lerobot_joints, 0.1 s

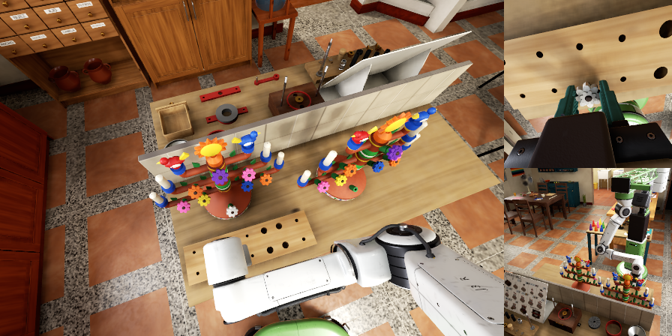R joints 40 34 -133 117 25 -92 88, 519 239 52, 0 0 -100, 19 -98 0, 34. Torso joints 599. Base. Head -6 65. Camera 502 189 717, 42 -4 -91, -10 -99 0
{"j1.pos": 40.2, "j2.pos": 34.1, "j3.pos": -132.6, "j4.pos": 117.0, "j5.pos": 24.5, "j6.pos": -92.2, "j7.pos": 87.9, "grip.pos": 36, "t1.pos": 598.9, "forward.pos": 0.0, "left.pos": 0.0, "turn_left.pos": 0.0, "pan.pos": -5.8, "tilt.pos": 65.2}

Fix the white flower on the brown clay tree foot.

{"j1.pos": 40.4, "j2.pos": 34.7, "j3.pos": -131.9, "j4.pos": 120.9, "j5.pos": 24.2, "j6.pos": -95.2, "j7.pos": 88.7, "grip.pos": 30, "t1.pos": 599.0, "forward.pos": 0.0, "left.pos": 0.1, "turn_left.pos": 0.0, "pan.pos": -5.7, "tilt.pos": 65.2}
